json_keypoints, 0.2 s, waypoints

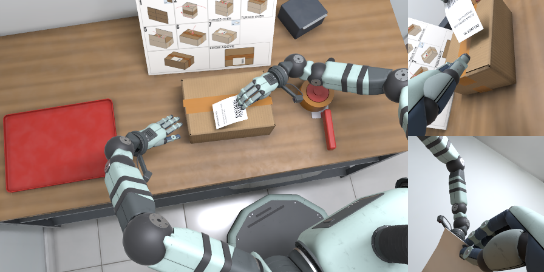R 494 26 203, -10 90 -42, -6 42 91, 0, tips 13 34 104, 17 44 105, 3 42 105, -10 40 102. L 530 284 142, 0 1 -100, -30 95 1, 25, tips 47 -87 62, 22 -120 81, 4 -129 86, -14 -119 85. Base. Camera 239 306 1222, 22 -13 -97, -49 -87 1
{"right": {"points": [506.0, -82.2, 253.7, 494.5, 21.9, 194.2, 493.3, 30.2, 212.3], "thumb": [13.1, 34.2, 104.2], "index": [17.1, 44.1, 105.0], "middle": [3.5, 42.1, 105.5], "ring": [-10.5, 39.8, 101.8]}, "left": {"points": [529.8, 282.6, 261.7, 523.1, 305.5, 142.0, 536.4, 263.0, 141.4], "thumb": [47.1, -87.3, 62.3], "index": [22.3, -120.2, 81.1], "middle": [3.6, -128.6, 85.7], "ring": [-14.3, -119.5, 84.8]}, "base": [0.0, 0.0, 0.000]}

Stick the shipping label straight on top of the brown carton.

{"right": {"points": [507.5, -81.3, 253.1, 496.1, 22.5, 193.2, 494.9, 30.9, 211.4], "thumb": [13.2, 41.1, 102.0], "index": [16.9, 39.1, 103.1], "middle": [3.2, 38.9, 103.5], "ring": [-10.4, 39.6, 101.7]}, "left": {"points": [531.2, 283.6, 260.7, 524.3, 306.5, 141.0, 537.6, 263.7, 140.4], "thumb": [47.2, -87.6, 62.4], "index": [22.3, -120.1, 81.8], "middle": [3.2, -128.4, 85.4], "ring": [-14.7, -122.1, 81.2]}, "base": [0.1, 0.0, 0.000]}
